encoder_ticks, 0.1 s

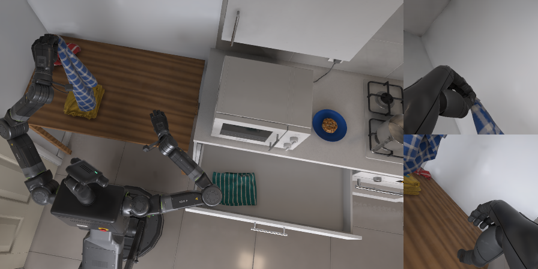R joints 106 76 -78 131 66 -45 40, 494 -201 1015, 43 24 -87, 77 41 49, 57, tips 15 11 124, 21 83 125, 4 83 125, -13 83 122, -27 85 109. L joints 134 29 -64 81 30 -69 49, 598 164 1461, 93 6 -37, -37 -2 -93, 0, tips 15 -51 119, 17 -57 125, 3 -53 124, -12 -49 122, -27 -52 109. Torso joints 178. Base. Camera -52 -452 2441, 34 0 -94, 14 -99 5
3251,2914,1166,3533,2804,1536,2502,57,15,11,124,21,83,125,4,83,125,-13,83,122,-27,85,109,3577,2380,1321,2972,2395,1259,2609,0,15,-51,119,17,-57,125,3,-53,124,-12,-49,122,-27,-52,109,178,0,0,2048

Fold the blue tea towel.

3221,2936,1158,3532,2802,1625,2465,57,15,11,124,21,83,125,4,83,125,-12,83,122,-27,85,109,3563,2345,1318,2974,2372,1246,2636,0,20,-73,106,20,-36,116,5,-46,121,-12,-49,122,-27,-52,109,178,0,0,2048
